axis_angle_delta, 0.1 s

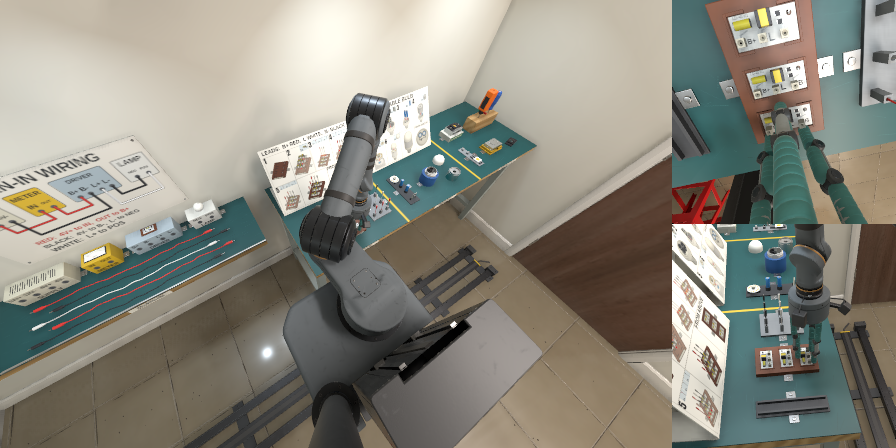R 390 -207 32, 0 2 -100, 50 -87 -2, 38. Camera -2 132 892, 45 -28 -85, -54 -84 0

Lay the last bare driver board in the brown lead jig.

position: 0.0 0.0 -0.1; rotation: -0.80 -0.29 -0.53 0.1; gripper: 2.7
